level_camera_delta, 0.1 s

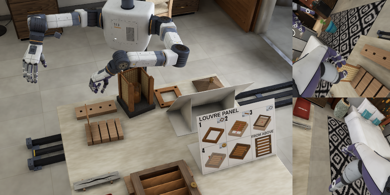R -492 993 1198, 0 100 0, -21 0 -98, 96, tips 15 -12 123, 21 106 124, 4 106 125, -13 107 122, -28 104 102. L -220 1109 1205, -8 98 -17, 99 6 -13, 15, tips 15 -32 124, 24 -62 126, 7 -61 125, -10 -40 66, -22 -39 59. Base. Camera 2125, 1 69 72, 100 -2 0

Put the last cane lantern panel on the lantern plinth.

R500500500t500500500 L469508457495479499501t500500500i500500500m499499500r500500500l500500499
